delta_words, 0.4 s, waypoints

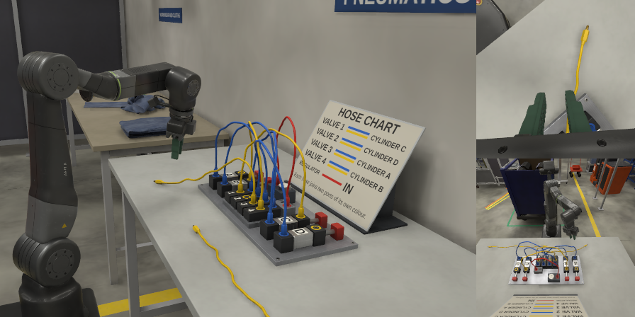R -178 403 1348, -14 96 23, 18 -20 96, 24. Base. Camera 551, 0 30 95, 100 -2 0

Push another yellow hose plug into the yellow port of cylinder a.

R left 28 down 32 away 70 cw 9 tipleft 16 B500500500
